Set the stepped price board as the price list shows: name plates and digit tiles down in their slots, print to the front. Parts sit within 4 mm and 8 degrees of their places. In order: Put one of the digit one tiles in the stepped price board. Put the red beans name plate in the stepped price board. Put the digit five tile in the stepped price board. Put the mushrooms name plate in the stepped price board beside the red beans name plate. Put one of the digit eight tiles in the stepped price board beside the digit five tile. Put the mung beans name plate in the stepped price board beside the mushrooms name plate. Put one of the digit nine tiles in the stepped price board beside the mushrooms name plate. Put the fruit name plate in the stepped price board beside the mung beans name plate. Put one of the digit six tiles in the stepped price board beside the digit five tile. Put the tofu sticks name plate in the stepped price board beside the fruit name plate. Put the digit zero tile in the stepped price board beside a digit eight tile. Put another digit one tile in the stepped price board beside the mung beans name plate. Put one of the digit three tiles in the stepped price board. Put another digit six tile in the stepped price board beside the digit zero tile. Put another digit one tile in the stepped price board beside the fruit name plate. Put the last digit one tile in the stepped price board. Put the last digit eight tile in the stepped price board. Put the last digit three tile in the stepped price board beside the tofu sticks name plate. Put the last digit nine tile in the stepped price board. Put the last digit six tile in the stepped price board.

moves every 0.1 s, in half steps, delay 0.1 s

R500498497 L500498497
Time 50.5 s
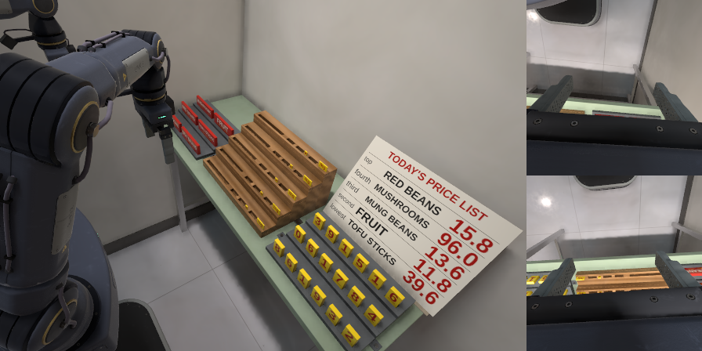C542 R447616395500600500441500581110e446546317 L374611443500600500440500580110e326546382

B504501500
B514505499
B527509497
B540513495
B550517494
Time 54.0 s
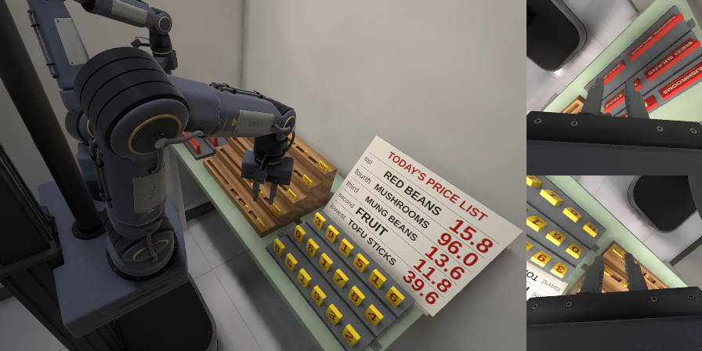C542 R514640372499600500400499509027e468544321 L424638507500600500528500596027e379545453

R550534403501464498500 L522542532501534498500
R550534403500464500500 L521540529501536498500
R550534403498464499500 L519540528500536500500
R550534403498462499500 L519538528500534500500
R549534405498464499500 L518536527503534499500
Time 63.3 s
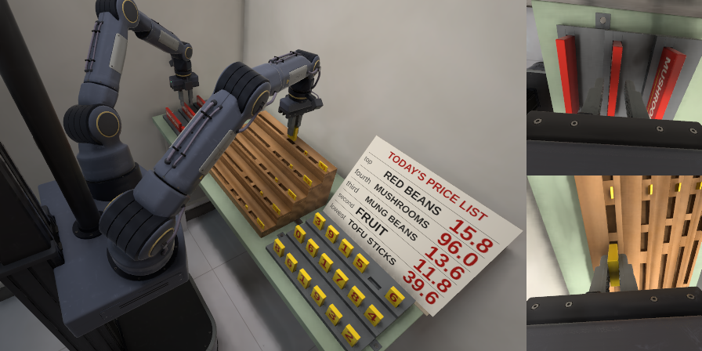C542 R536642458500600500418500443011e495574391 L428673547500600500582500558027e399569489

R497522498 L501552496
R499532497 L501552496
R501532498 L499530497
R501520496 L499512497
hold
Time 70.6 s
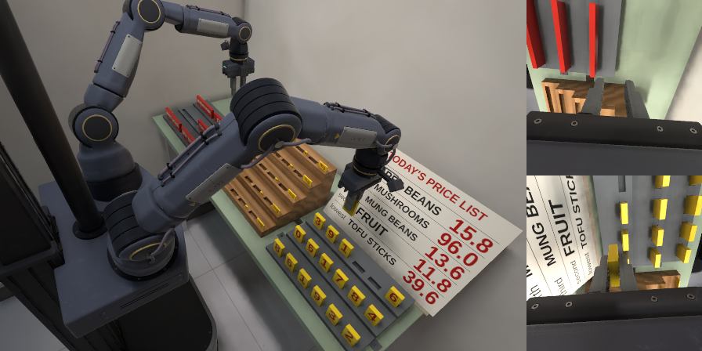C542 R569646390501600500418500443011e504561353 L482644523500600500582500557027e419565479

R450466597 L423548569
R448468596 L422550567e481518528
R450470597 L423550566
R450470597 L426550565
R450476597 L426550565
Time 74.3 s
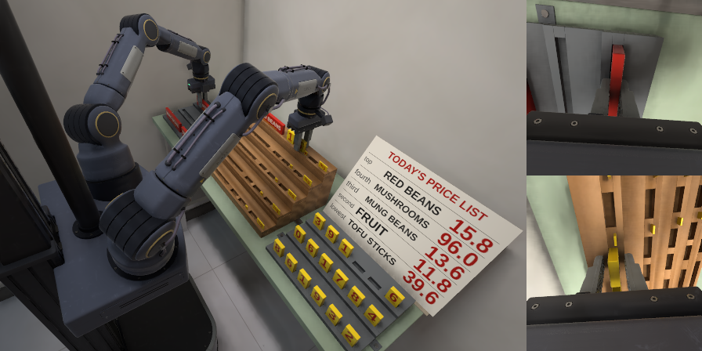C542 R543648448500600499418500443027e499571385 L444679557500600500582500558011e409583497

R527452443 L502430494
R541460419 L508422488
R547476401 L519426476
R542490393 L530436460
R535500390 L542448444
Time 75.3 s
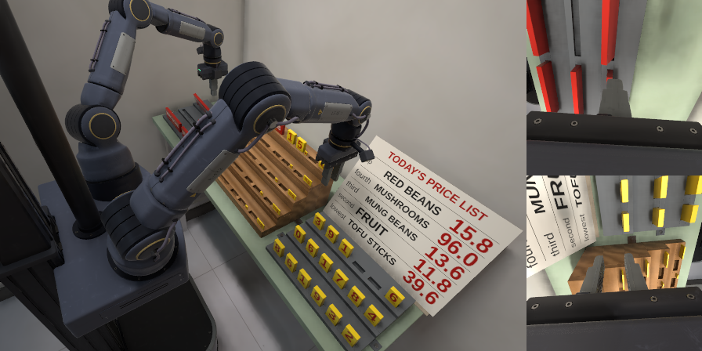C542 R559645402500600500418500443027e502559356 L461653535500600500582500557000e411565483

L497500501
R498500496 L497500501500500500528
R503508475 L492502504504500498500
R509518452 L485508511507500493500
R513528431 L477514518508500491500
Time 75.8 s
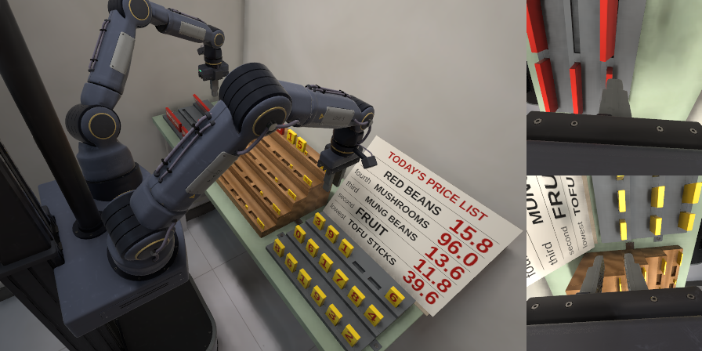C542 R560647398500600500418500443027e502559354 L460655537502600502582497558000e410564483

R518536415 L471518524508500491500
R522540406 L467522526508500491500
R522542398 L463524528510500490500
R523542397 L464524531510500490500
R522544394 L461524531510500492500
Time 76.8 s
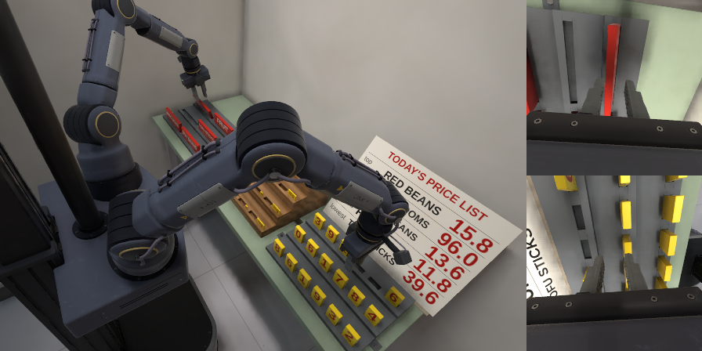C542 R572669348500600500418500443027e509565333 L443667552517597518580475555028e397566487

R514526434 L477514518508500491500
R507514461 L486506510506500495500
hold
hold
hold
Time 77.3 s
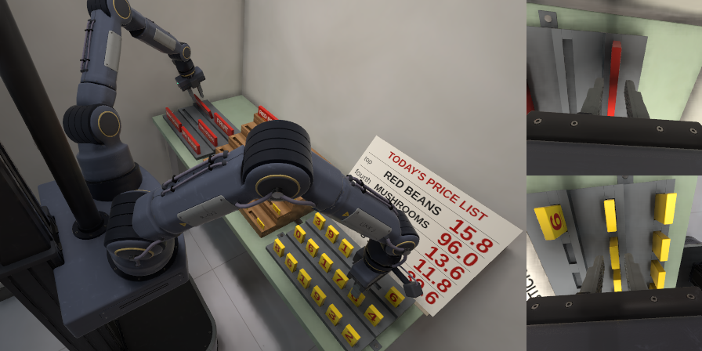C542 R574673339500600500418500443027e511568330 L440669555522595522578470554028e394567488

hold
hold
R497498501
R498498503 L496500499
hold
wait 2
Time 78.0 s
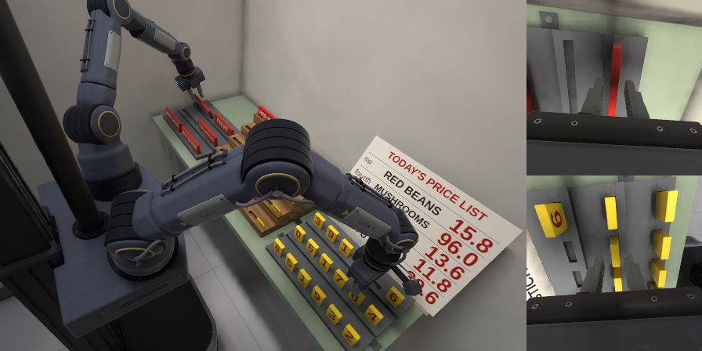C542 R574673339500600499418500443027e511568330 L440669555521595522578470554028e394567488

L505524503501500498500
L512546508503500495500
L510546510
L505526506
L502510501
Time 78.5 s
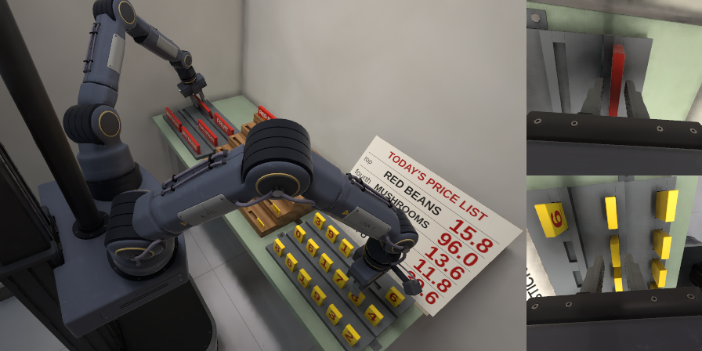C542 R574673339500600499418500443027e511568330 L442678557523594523578467554028e396572492

L500502500
hold
L498498499500500500472
hold
hold
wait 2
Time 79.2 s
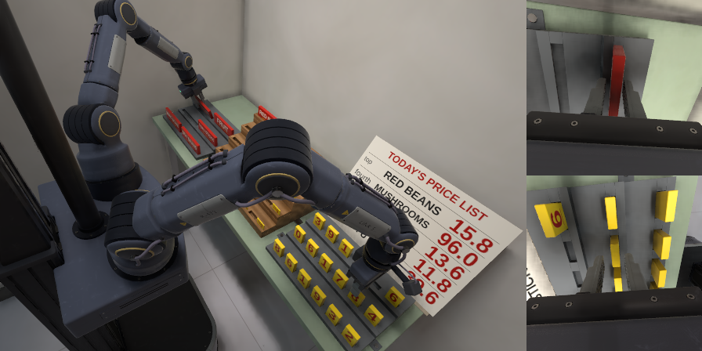C542 R574673339500600500418500443027e511568330 L442678557523594524578467554012e396572492

hold
L498494496
L491472492
L486448481
L494448452498500503500
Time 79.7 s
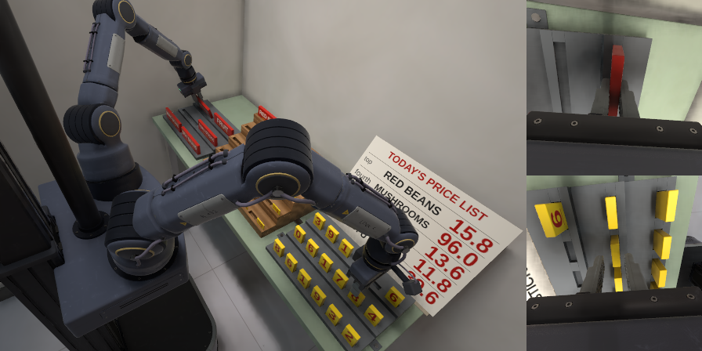C542 R574673339500600499418500443027e511568330 L440673555523594524578467554011e394568489

L511460425494500505500
L533466411493500507500
L552462407493500507500
L563462410492500509500
L566464412492500509500
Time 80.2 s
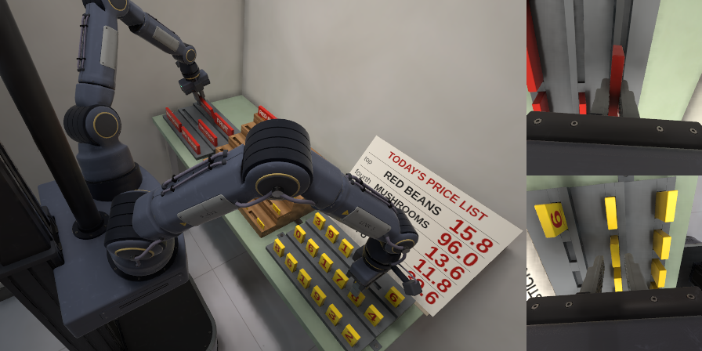C542 R574673339500600500418500443027e511568330 L450663534518597518579475556011e398558478

L568466416493500507500
L570466417491502506500
L571466418491502506500
L573468416493500507500
L575472416493500507500
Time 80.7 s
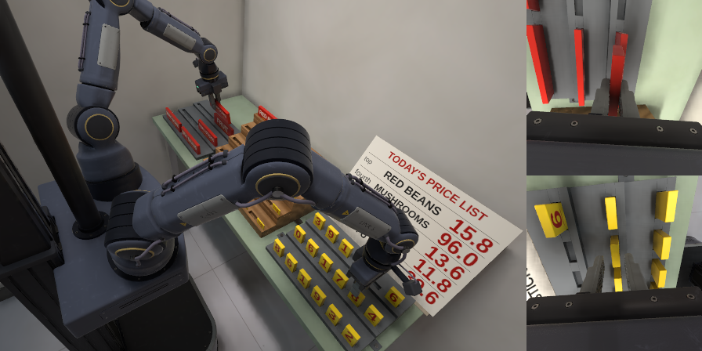C542 R574673339500600499418500443027e511568330 L469654512511599511581484557011e406554471

L579476418493500507500
L580482424493500507500
L582488423491500506500
L584494424491500506500
L582500428493500507500
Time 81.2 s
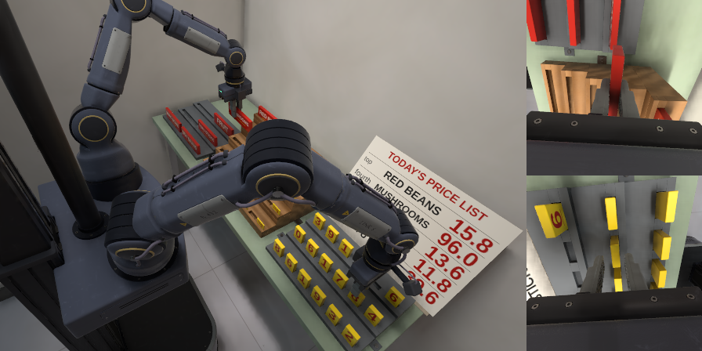C542 R574673339500600500418500443027e511568330 L491651491504600504582494558011e421557468

L573502436493502507500
L557502452494502505500
L530500474496500502500
hold
L497498501498500499500
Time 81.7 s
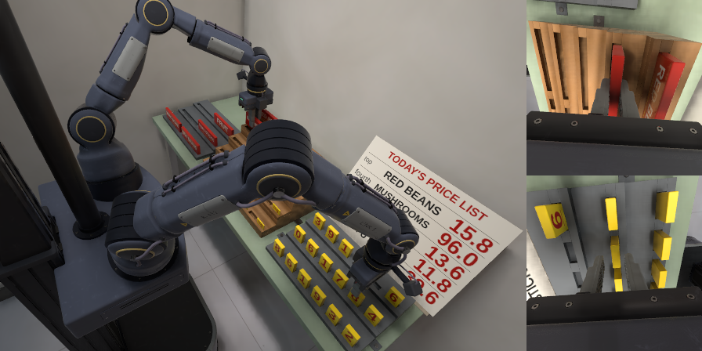C542 R574673339500600500418500443027e511568330 L503651481500600500582500557011e433561466

hold
hold
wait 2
L496498502
L495500504
hold
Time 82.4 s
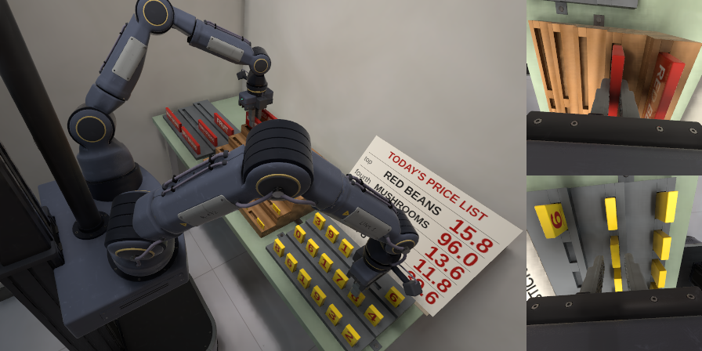C542 R574673339500600500418500443027e511568330 L503651481500600500582500557011e433562466

hold
hold
R497526498 L498506496
R496552495501498498500 L498516496
R496550495 L499528497
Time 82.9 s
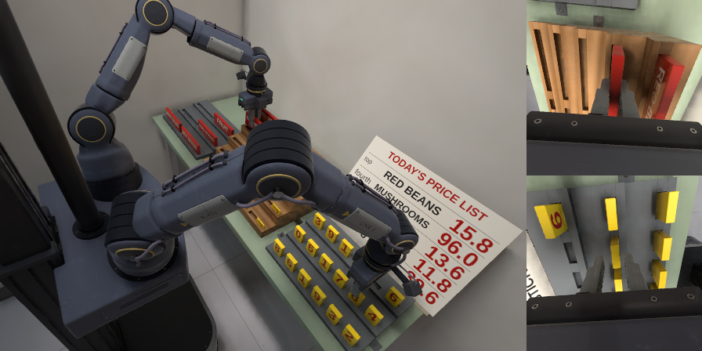C542 R574677339500600500418500443027e513570330 L503652481500600500582500557011e433562466

R499530497 L498530499e516510499
R500510500500500500500 L496520499
R497502501
hold
L497500501
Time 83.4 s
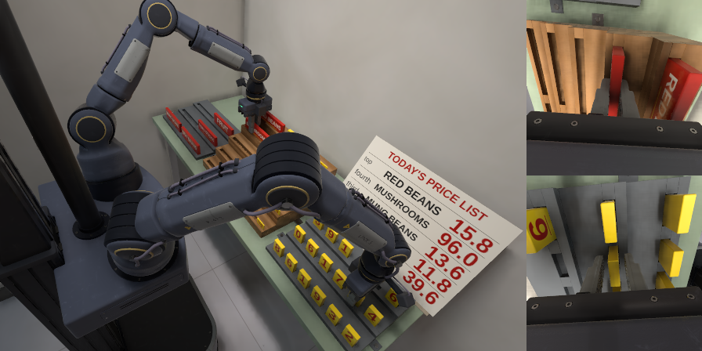C542 R574683338500600500418500442027e515572330 L503657481501600499582500557011e434563466

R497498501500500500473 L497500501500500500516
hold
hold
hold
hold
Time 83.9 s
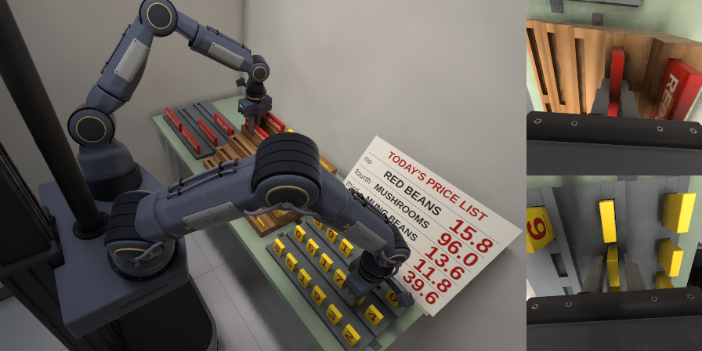C542 R574683338500600500418500443011e515572330 L503657481501600499582500557024e434563466

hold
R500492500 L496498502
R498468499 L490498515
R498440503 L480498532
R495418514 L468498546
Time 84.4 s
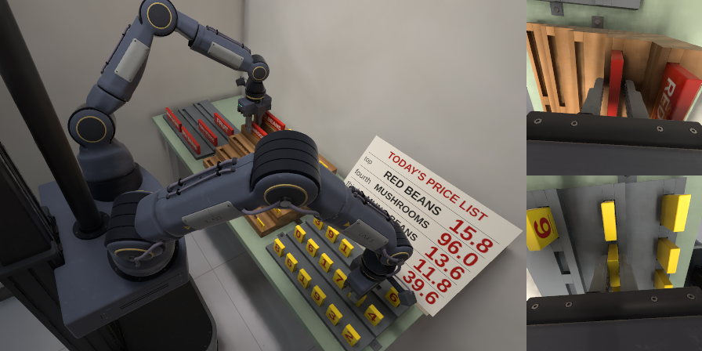C542 R574677338500600500418500443012e512569330 L502657484500600499582500557027e433563467

R493414527 L460500550
R488418545 L451502553
R480430564 L442504555
R471440584e473470532 L431508557
R465452593e475474536 L424512554
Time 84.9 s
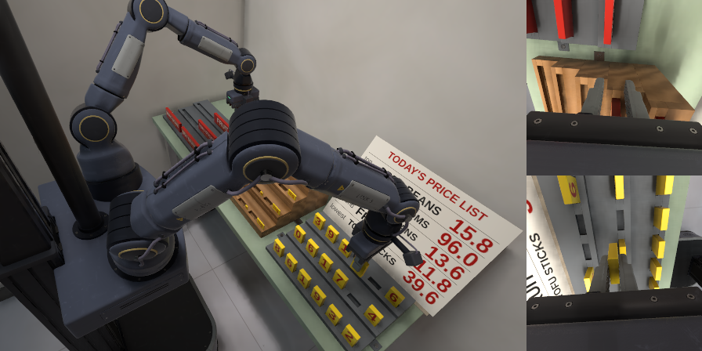C542 R570657352501600500418500443011e504560334 L488659498501600499582500557027e424562473

R459462601 L416514551
R459468601 L411516548
R459474601 L409518547
R459478605 L405520549
R458480607 L404520548
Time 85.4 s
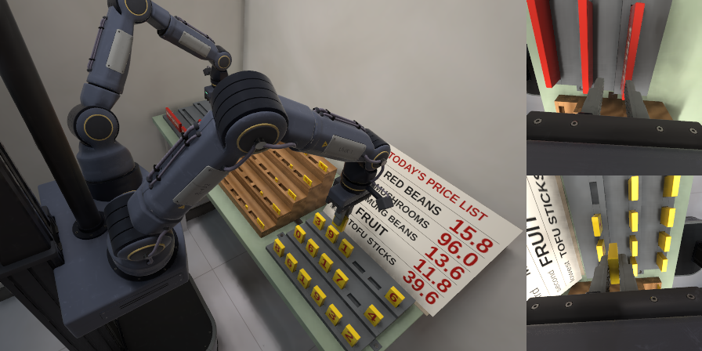C542 R560649379500600500418500443011e499556343 L466663511501600499582500557027e411559477

R459482608 L402520547
R459484605 L403520545
R460484606 L404520543
R464484609 L405522542
R468486606 L407520540
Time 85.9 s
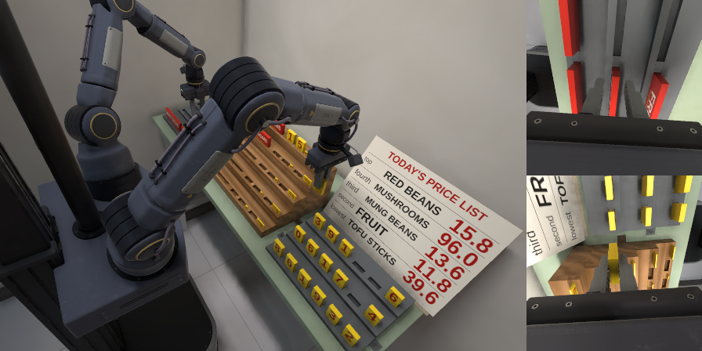C542 R550645408500600500418500443011e498557356 L440669523501600499582500557027e400559480

R474488604 L409518539
R483488595 L414518536
R494488583 L421518533
R507490568 L431516530
R521494544 L442512523
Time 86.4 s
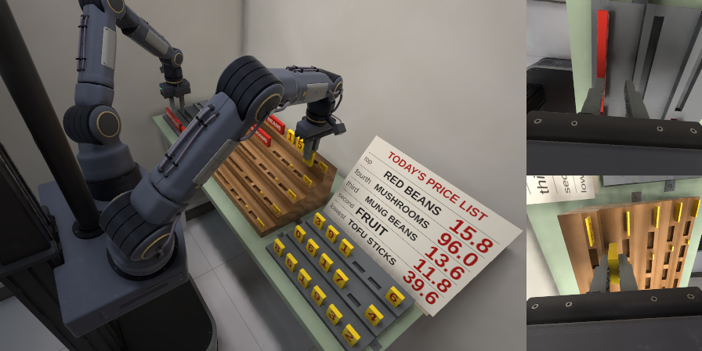C542 R547642432500600500418500443011e500564372 L419674533501600499582500557027e392562483

R529496525 L453508519
R522498508 L474502509
hold
R502498497
L499498497
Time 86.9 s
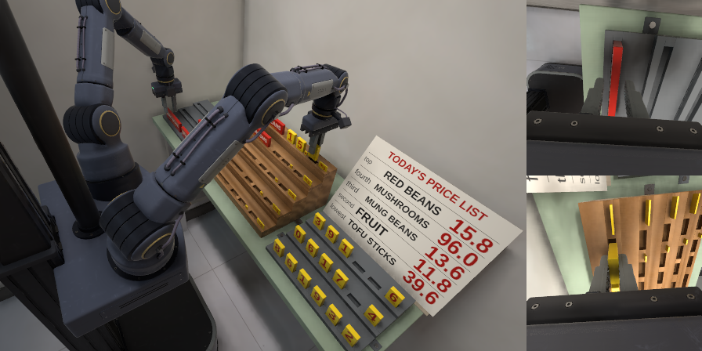C542 R551642435500600500418500443011e502568375 L413676536501600499582500557027e389563484

hold
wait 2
L501498496
R499498494 L502496494
hold
hold
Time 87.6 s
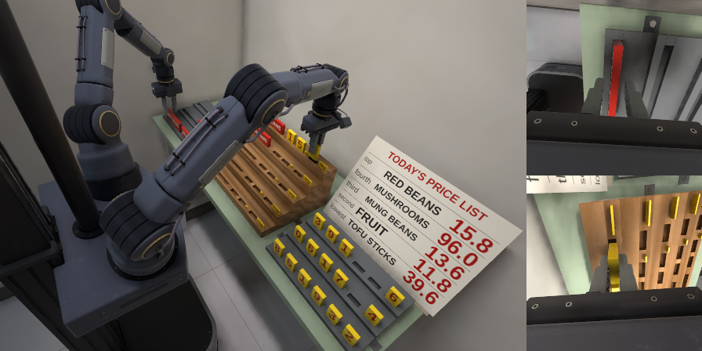C542 R551642435500600500418500443011e502568375 L413676535501600499582500557027e390563484

R499500497
hold
R499502497 L501508498
R501508498 L501534498
R504518498 L500552500
R503528499 L498544499
R499528497 L499524497502500501500
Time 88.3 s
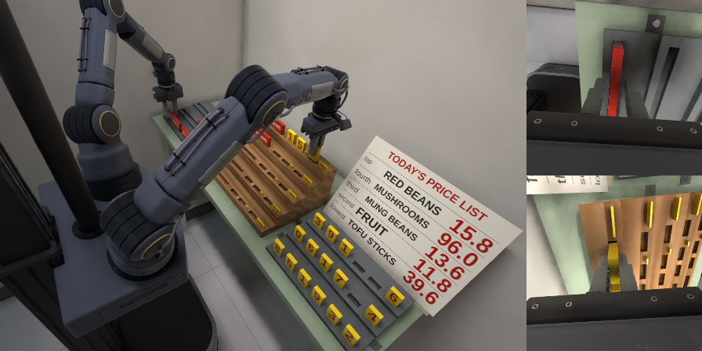C542 R552645435500600500418500443011e503569376 L413683536501600499582500557027e391567488

R499518497 L498510496
hold
hold
hold
R499502497500500500516 L501498498500500500473
hold
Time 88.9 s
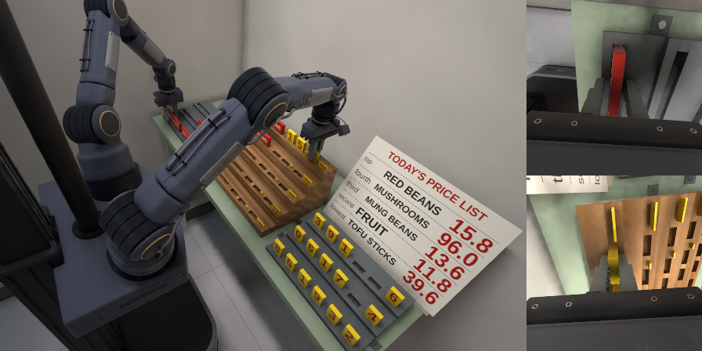C542 R552648435500600500418500443011e504570376 L413686535500600500582500557027e392568489

hold
hold
hold
hold
R502492494 L499488497
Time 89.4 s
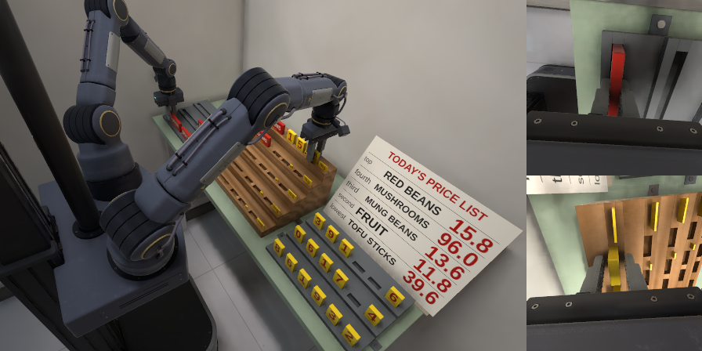C542 R552648435500600500418500443027e504570376 L413686535500600500582500557011e392568489

R506478485 L499462497
R513464475 L504436498
R519460462 L512422496
R525466454 L526424491
R525478447 L545434477
